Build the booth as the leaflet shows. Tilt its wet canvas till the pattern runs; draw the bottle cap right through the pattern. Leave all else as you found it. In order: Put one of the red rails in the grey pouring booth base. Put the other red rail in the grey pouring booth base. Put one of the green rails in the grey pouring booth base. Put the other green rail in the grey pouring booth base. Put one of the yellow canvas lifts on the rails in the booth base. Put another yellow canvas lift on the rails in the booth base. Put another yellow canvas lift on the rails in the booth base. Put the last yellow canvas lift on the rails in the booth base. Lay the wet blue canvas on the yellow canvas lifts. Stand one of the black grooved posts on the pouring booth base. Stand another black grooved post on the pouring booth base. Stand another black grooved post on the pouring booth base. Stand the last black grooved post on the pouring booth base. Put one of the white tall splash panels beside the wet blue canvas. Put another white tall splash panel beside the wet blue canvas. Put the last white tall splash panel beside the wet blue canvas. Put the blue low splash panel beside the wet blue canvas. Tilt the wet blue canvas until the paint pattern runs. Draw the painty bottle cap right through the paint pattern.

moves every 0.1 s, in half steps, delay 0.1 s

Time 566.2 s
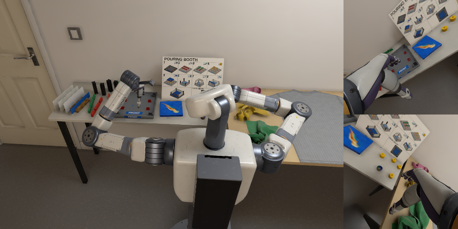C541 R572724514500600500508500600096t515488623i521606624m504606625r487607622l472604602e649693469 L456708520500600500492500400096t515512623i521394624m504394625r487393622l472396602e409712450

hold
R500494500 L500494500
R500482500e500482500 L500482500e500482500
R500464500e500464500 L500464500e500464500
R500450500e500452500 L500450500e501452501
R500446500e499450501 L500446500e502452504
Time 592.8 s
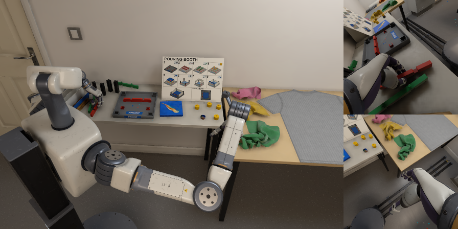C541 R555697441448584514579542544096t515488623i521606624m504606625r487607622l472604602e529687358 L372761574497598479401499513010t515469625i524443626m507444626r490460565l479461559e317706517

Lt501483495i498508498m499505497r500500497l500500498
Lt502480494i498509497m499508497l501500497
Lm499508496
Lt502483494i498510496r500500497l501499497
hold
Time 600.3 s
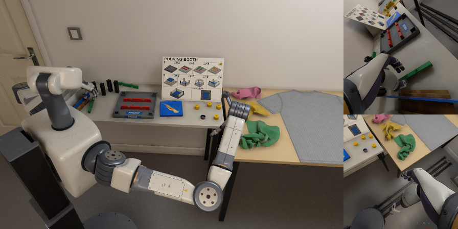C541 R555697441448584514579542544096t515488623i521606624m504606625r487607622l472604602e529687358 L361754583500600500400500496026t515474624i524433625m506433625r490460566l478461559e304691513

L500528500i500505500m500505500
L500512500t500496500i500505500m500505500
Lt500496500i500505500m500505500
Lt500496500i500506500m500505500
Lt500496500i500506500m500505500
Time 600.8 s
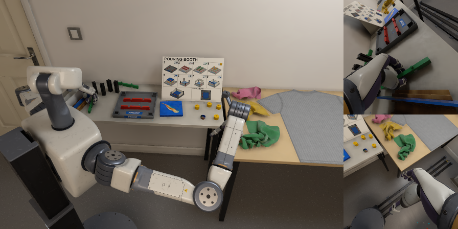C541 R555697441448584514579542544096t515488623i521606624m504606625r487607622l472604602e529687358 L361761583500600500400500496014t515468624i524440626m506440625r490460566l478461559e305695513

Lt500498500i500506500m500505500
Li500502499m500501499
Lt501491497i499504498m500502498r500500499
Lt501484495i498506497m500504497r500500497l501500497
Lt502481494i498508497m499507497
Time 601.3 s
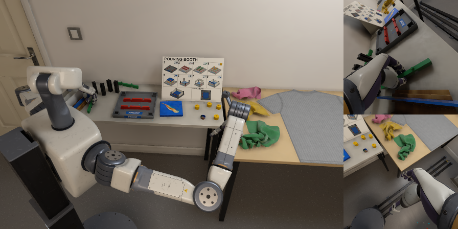C541 R555697441448584514579542544096t515488623i521606624m504606625r487607622l472604602e529687358 L361761583500600500400500496009t515468625i524444626m506443625r490460566l478461559e305695513

Lt502483494r500500497
Li498510496m499508496r500500497l501499498
Ll501499498
Lr500500497l500500498
Lm500508497l500500498
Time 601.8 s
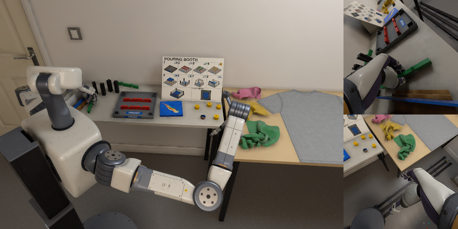C541 R555697441448584514579542544096t515488623i521606624m504606625r487607622l472604602e529687358 L361761583500600500400500496007t515466624i524444626m506443625r490460561l479460555e305695513

L511486500i498509497r500499497l500500498
L531464499
L559456498r500499498l500499498
L588468497500502500500
L606484495500504500500r499499499e543534524
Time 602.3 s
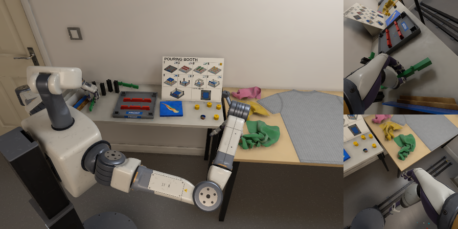C541 R555697441448584514579542544096t515488623i521606624m504606625r487607622l472604602e529687358 L367755583500600500400500496007t515466624i523444626m507443625r490459558l479460552e306695514

L612490495e550534528
L610488496501504499500e556534528
L610488496r500499499l500499500e563532529
L610488496
L612488495500502500500
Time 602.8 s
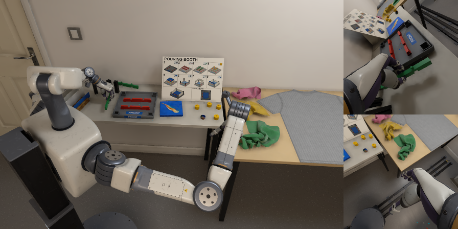C541 R555697441448584514579542544096t515488623i521606624m504606625r487607622l472604602e529687358 L395751582500600500400500499007t515466624i523444626m507443625r490458556l478459551e320704521

L612488495501504499500
L610488496501504499500
L595498495
L568514498500502500500
L537522499
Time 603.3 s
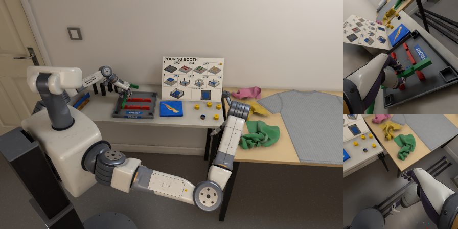C541 R555697441448584514579542544096t515488623i521606624m504606625r487607622l472604602e529687358 L423749580500600500400500502007t515466624i523444626m507443625r490457556l478458551e341709527

L514514500
hold
hold
hold
hold
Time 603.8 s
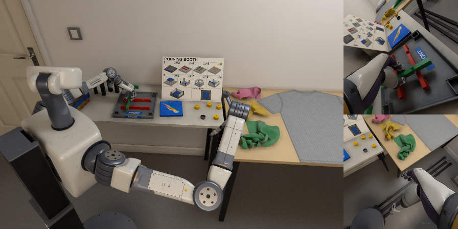C541 R555697441448584514579542544096t515488623i521606624m504606625r487607622l472604602e529687358 L428752580500600501400500502007t515466624i523444626m507443625r490457556l478458551e345711528

L501502499500502494500
L500504497500502492500
L499508499500502494500
L500508500
L501510499
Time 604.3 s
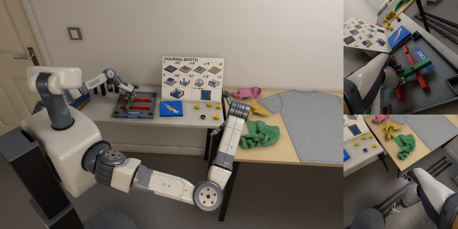C541 R555697441448584514579542544096t515488623i521606624m504606625r487607622l472604602e529687358 L428753580504600500400504504007t515466624i523444626m507443625r490457556l478458551e344712527

L501512499
L500512500
L500510500
L500510500
L500510500
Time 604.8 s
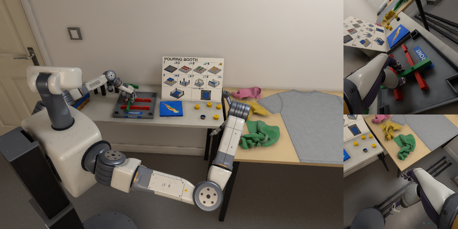C541 R555697441448584514579542544096t515488623i521606624m504606625r487607622l472604602e529687358 L428756579504600500400504503007t515466624i523444626m507443625r490457556l478458551e344713527

L500512500
L500510500
L500510500
L500510500
hold
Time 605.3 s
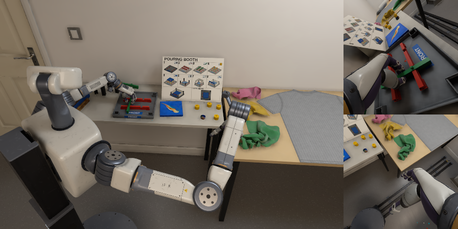C541 R555697441448584514579542544096t515488623i521606624m504606625r487607622l472604602e529687358 L428759579504600500400504504007t515466624i523444626m507443625r490457556l478458551e345714526

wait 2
Lt502488496i499507497m499506497
Lt501496499i500502499m500502499
L499502501t500501500i500499500m500499500
L499496501t500503500i500497500m500497500
L499470504500498500500t500505500i500495500m500495500
L498444511501492499500t500507500i500490500m500491500r500500503l501502502
L490442534507478498500t500504500i500492500m500493500r500501504l500501503
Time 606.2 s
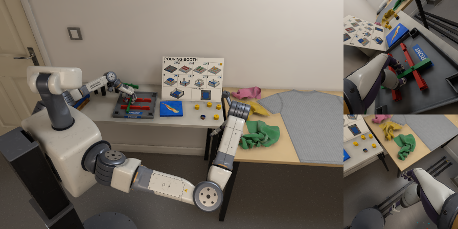C541 R555697441448584514579542544096t515488623i521606624m504606625r487607622l472604602e529687358 L428757580504600500400504503013t515469624i524441626m506441625r490457556l478458551e345713526

L483462556511464497500t500501500i500496500m500496500r500502507l501502505
L480482569515456495500r500501504l500501503
L481496570515454495500r500499503
L481500570515454495500r500500502l500500502
L481500573517454494500r500500502
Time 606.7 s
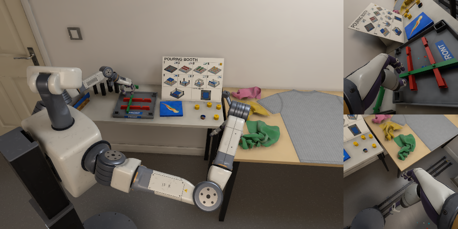C541 R555697441448584514579542544096t515488623i521606624m504606625r487607622l472604602e529687358 L424748594505599512404508473024t515473624i524434626m506434625r490459563l478460556e341710527

L481500573518454495500
L483502571517454497500r500500502l500500502e509498503
L484502570515454495500r500501501
L483500571515452495500r500501501
L483500571517452497500l501500501
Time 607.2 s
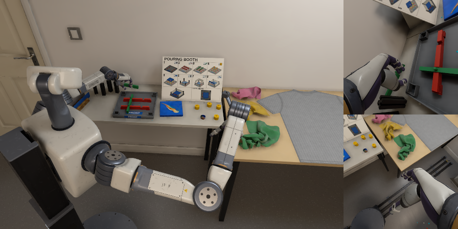C541 R555697441448584514579542544096t515488623i521606624m504606625r487607622l472604602e529687358 L420748613502596527423519438024t515473624i524434626m506434625r490459565l478460559e343710527

L483500571517454497500
L484502573517454497500
L485502571515454495500
L486510561514460497500
L489518550513466498500
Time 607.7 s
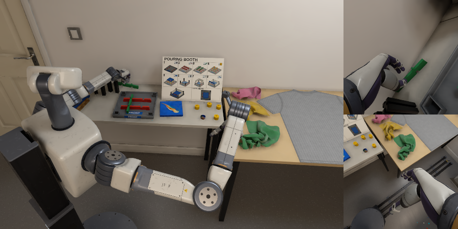C541 R555697441448584514579542544096t515488623i521606624m504606625r487607622l472604602e529687358 L415748631493592538452530418024t515473624i524434626m506434625r490460566l479460560e356712529

L494516527508480500500
L499506510
hold
hold
hold
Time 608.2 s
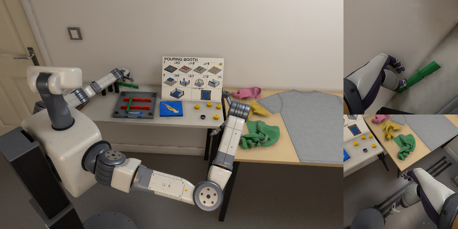C541 R555697441448584514579542544096t515488623i521606624m504606625r487607622l472604602e529687358 L413750640487590542469537412024t515473624i524434626m506434625r490460566l479460560e366711529

L504524498
L504546498
L503554497
L501544499501498499500
L500526500
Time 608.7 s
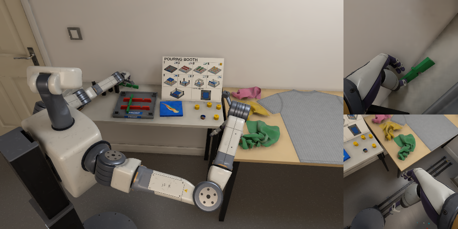C541 R555697441448584514579542544096t515488623i521606624m504606625r487607622l472604602e529687358 L414757639487590542469537412024t515473624i524434626m506434625r490460566l479460560e368713528

L500510500500500500500
hold
hold
hold
Lt500496500i500506500m500505500
hold
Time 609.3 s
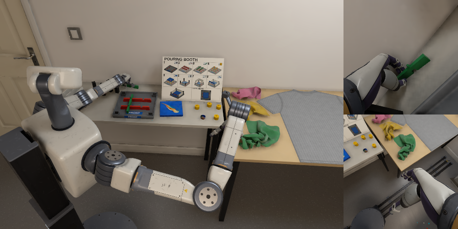C541 R555697441448584514579542544096t515488623i521606624m504606625r487607622l472604602e529687358 L414760639487590542470537412023t515472624i524434626m506434625r490460566l479460560e370714528

Li500506499m500505500
Lt500497500i500506499m500505500
Lt500497500i500505500m500505500
Lt500501500i500504500m500505500
Lt501497499i499500499m500502499
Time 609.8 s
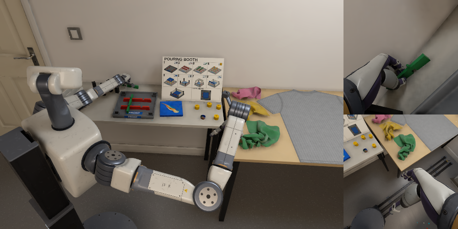C541 R555697441448584514579542544096t515488623i521606624m504606625r487607622l472604602e529687358 L414760639487590542470537412011t515468624i524443625m507441626r490460566l479460560e370714528

Lt501490497i499503498m499503498r500500498l500500498
Lt502482495i498505498m499505497r500500497
Lt502483495i499506498m499506497l501500497
Li499508498m500507497r500500497
Lt501485495i499509497m500508497r500500497l501500498
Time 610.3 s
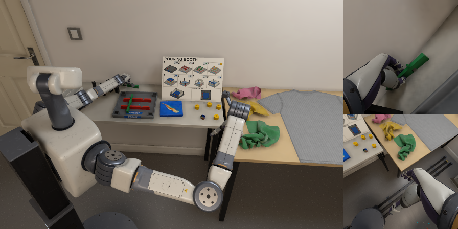C541 R555697441448584514579542544096t515488623i521606624m504606625r487607622l472604602e529687358 L414761639487590542470537412008t515465624i523443625m506442625r490460563l479460558e370714528

Ll500500498
Lr500500497l500500498
hold
Lr500499497l500499498
hold
hold
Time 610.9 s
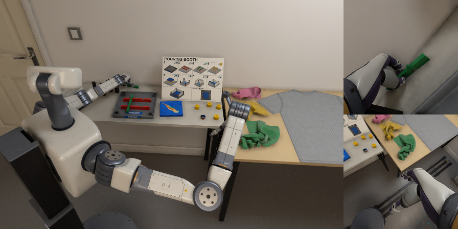C541 R555697441448584514579542544096t515488623i521606624m504606625r487607622l472604602e529687358 L414760639487590542470537412008t515465624i524443625m506443625r490460558l479460553e370714528

L507466490500506500500r499499498l500499498
L515436475499516501500
L528440450497532503500
L540470425496546504500r500498499e416506493
L547490412495554506500e419500493
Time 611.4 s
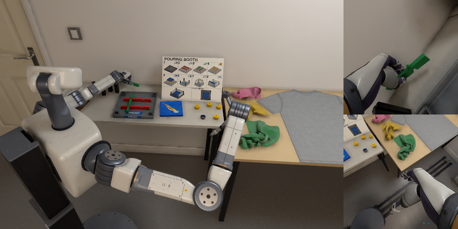C541 R555697441448584514579542544096t515488623i521606624m504606625r487607622l472604602e529687358 L418751632492590543456536418008t515466624i524444625m506443625r490459556l478458551e360715528

L549496409495556506500e432492494
L549496412495554506500e446486496
L549494412496554504500
L548496413495556506500
L550496415495556506500
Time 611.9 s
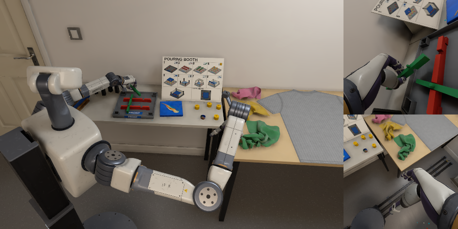C541 R555697441448584514579542544096t515488623i521606624m504606625r487607622l472604602e529687358 L431749609508591540420530447008t515466624i524444625m506443625r490457556l478458551e344713526

L550494415495556506500
L551494413493554504500
L551492416494554503500
L550496418496554504500
L537512436496542504500
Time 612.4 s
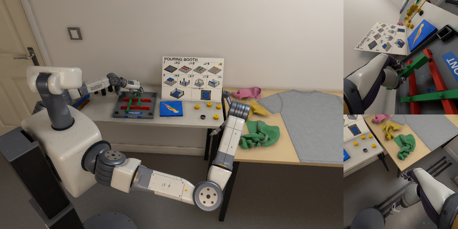C541 R555697441448584514579542544096t515488623i521606624m504606625r487607622l472604602e529687358 L444748586520593530403524490008t515466624i524444625m506443625r490457556l478458551e342710527

L527524457497528503500
L513520480497514500500
hold
L500500500
hold
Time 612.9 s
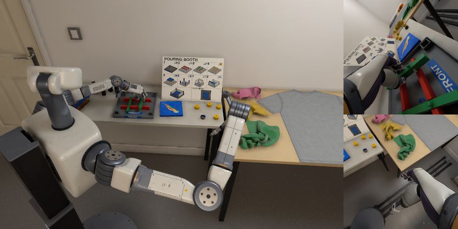C541 R555697441448584514579542544096t515488623i521606624m504606625r487607622l472604602e529687358 L449751578524594524403522507008t515466624i524444625m506443625r490457556l478458551e345712527

hold
L500504500
L501506499500500503500
L501510499
L501510499500500503500t500484495m499507497
L500512500
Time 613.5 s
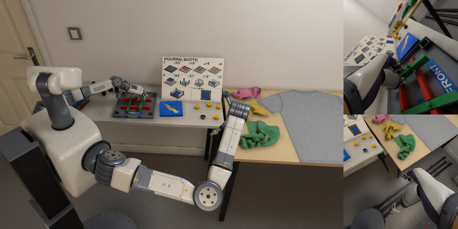C541 R555697441448584514579542544096t515488623i521606624m504606625r487607622l472604602e529687358 L449752578522594524403521507008t515466624i524444625m506443625r490457556l478458551e346712527

L500510500
L500510500
L500510500
L500512500
L500510500
